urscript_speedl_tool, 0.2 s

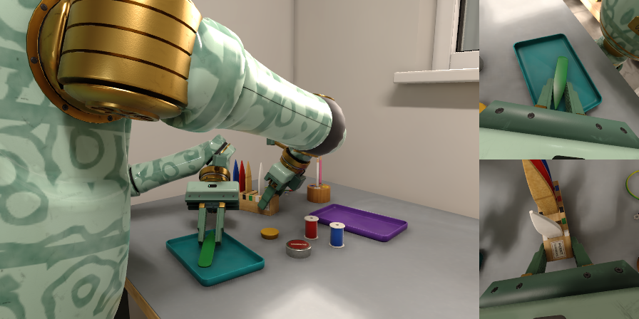R 68 286 883, -44 84 31, 57 0 82, 44. L -66 292 672, -4 69 -72, -100 -1 5, 23. Camera 1097, 0 19 98, 100 2 0

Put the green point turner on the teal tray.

speedl(in_tool([0.000, 0.000, 0.000, 0.00, 0.00, 0.00]), a=5) # right
rq_move(185) # right
speedl(in_tool([0.000, 0.000, 0.000, 0.00, 0.00, 0.00]), a=5) # left
rq_move(177) # left
